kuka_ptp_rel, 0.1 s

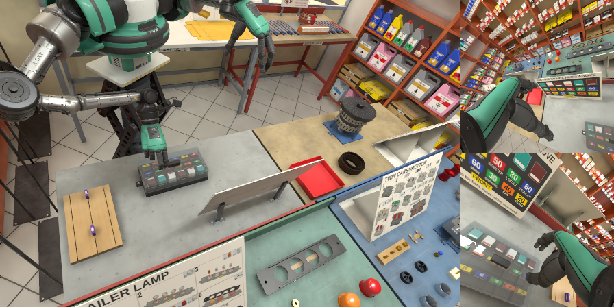R joints 51 71 -89 138 18 -90 113, 321 -245 158, 1 0 -100, 80 -59 0, 58, tips 15 10 124, 24 83 126, 6 83 125, -10 40 62, -21 40 56. L joints 97 0 -59 76 52 -108 61, 490 -85 555, 0 0 -100, -100 0 0, 96, tips 15 12 123, 21 -106 124, 4 -106 125, -13 -107 122, -28 -104 102. Torso joints 441. Base. Camera 710 -684 871, -20 64 -74, 86 48 19

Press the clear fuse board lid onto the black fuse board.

R: PTP_REL {A1 -0.14, A2 2.35, A3 0.22, A4 0.85, A5 0.12, A6 1.40, A7 -0.53}
R: GRIP(60.4)
